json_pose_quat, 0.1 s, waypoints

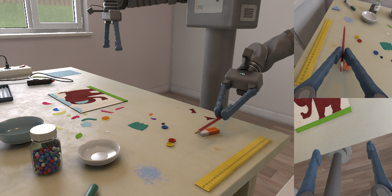R 516 -186 194, 0 0 -100, 0 -100 0, 124. L 482 456 71, 83 20 -53, 24 -97 1, 4. Camera 995 874 314, -51 -80 -31, -85 53 1
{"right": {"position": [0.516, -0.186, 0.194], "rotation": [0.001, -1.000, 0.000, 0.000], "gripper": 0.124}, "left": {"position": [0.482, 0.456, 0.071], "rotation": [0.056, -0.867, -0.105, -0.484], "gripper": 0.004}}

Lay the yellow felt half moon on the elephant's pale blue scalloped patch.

{"right": {"rotation": [0.000, -1.000, 0.000, 0.000]}, "left": {"position": [0.469, 0.485, 0.051], "rotation": [0.051, -0.870, -0.092, -0.481], "gripper": 0.000}}
